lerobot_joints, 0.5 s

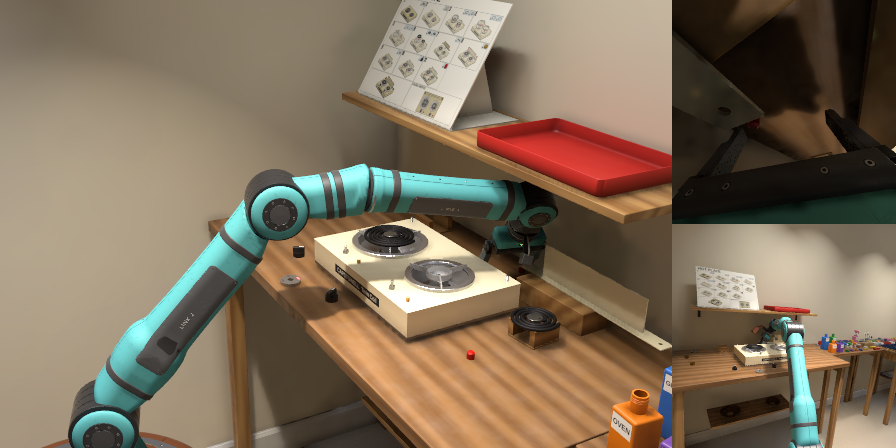R joints 36 35 64 32 83 -96, 883 -444 28, 29 43 -85, -83 56 0, 110. Base. Camera -628 -1350 826, 67 64 -38, 69 -72 -1
{"j1.pos": 35.5, "j2.pos": 34.8, "j3.pos": 63.7, "j4.pos": 31.7, "j5.pos": 83.0, "j6.pos": -96.1, "grip.pos": 100, "forward.pos": 0.0, "left.pos": 0.0, "turn_left.pos": 0.0}

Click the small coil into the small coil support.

{"j1.pos": 35.5, "j2.pos": 34.9, "j3.pos": 64.7, "j4.pos": 31.8, "j5.pos": 82.2, "j6.pos": -96.5, "grip.pos": 63, "forward.pos": 0.0, "left.pos": -0.1, "turn_left.pos": 0.0}
